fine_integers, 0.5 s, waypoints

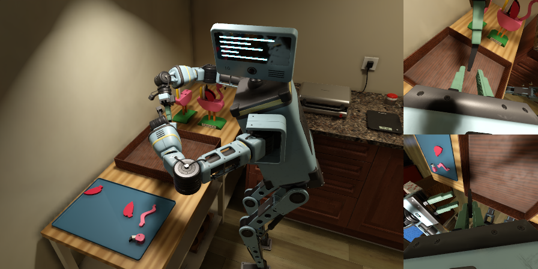R 524 6 268, -29 57 -77, 6 -79 -60, 9. L 505 91 250, 15 -76 -64, -98 -20 0, 27. Base. Camera 57 1173 1010, 21 -80 -56, -97 -23 -3
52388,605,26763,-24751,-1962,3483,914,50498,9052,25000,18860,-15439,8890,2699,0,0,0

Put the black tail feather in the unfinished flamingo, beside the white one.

54268,-10724,30343,-26145,4897,4226,11,51232,15047,28306,18848,-15459,8877,2699,1,17,-1
